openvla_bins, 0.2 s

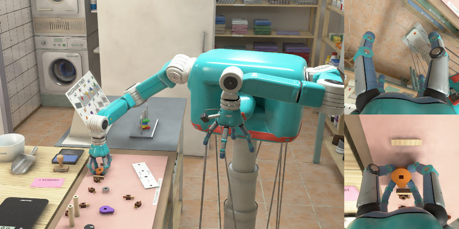R -306 235 1850, -1 94 34, 64 27 -72, 38, tips 0 -27 122, 25 0 122, 0 25 122, -26 0 122. L 175 97 1360, 0 93 36, -94 -13 33, 126, tips 0 73 123, 73 0 123, 0 -73 123, -73 0 123. Base. Camera 902, 0 -93 -35

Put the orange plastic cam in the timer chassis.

128 123 126 128 128 128 47 128 128 128 128 128 128 128 128 128 128 128 128 128 128 128 128 128 128 255 128 128 128 128 128 128 128 128 128 128 128 128 128 128 128
